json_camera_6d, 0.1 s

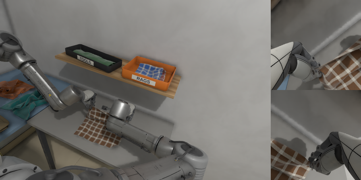R -56 163 890, -7 73 68, 39 -60 70, 0, tips 17 41 134, 28 51 135, 6 51 136, -11 52 132. L -269 98 931, -12 68 72, -40 63 -66, 0, tips 17 -43 135, 27 -52 135, 7 -54 137, -12 -51 132. Base. Camera 752, 13 -81 -57
{"right": {"position": [-0.056, 0.163, 0.890], "rotation": [-0.916, -0.317, 0.244, 0.393, -0.601, 0.696], "gripper": 0.000, "thumb": [0.017, 0.041, 0.134], "index": [0.028, 0.051, 0.135], "middle": [0.006, 0.051, 0.136], "ring": [-0.011, 0.052, 0.132]}, "left": {"position": [-0.269, 0.098, 0.931], "rotation": [0.911, 0.364, -0.197, -0.397, 0.635, -0.663], "gripper": 0.000, "thumb": [0.017, -0.043, 0.135], "index": [0.027, -0.052, 0.135], "middle": [0.007, -0.054, 0.137], "ring": [-0.012, -0.051, 0.132]}, "base": [0.000, 0.000, 0.000]}

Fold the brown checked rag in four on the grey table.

{"right": {"position": [-0.048, 0.155, 0.909], "rotation": [-0.917, -0.316, 0.245, 0.393, -0.607, 0.691], "gripper": 0.000, "thumb": [0.019, 0.061, 0.127], "index": [0.022, 0.040, 0.130], "middle": [0.006, 0.045, 0.132], "ring": [-0.011, 0.052, 0.132]}, "left": {"position": [-0.261, 0.090, 0.951], "rotation": [0.903, 0.376, -0.209, -0.412, 0.620, -0.668], "gripper": 0.000, "thumb": [0.020, -0.068, 0.125], "index": [0.021, -0.040, 0.129], "middle": [0.006, -0.044, 0.132], "ring": [-0.012, -0.051, 0.132]}, "base": [0.000, 0.000, 0.000]}
